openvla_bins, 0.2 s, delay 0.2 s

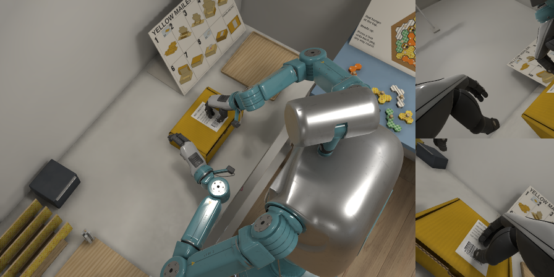R 26 -78 1711, -11 50 86, -82 -53 20, 18, tips 15 28 125, 21 61 126, 4 61 126. L -96 25 1565, -51 -22 83, 41 79 45, 52, tips 15 -13 124, 21 -80 125, 4 -80 125. Base. Camera 2365, 1 -47 -88

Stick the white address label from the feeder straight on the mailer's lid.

131 130 128 128 128 128 79 128 124 128 128 131 128 128 132 128 128 128 128 128 128 128 138 128 128 128 128 128 128 128 128 128 128 128 128
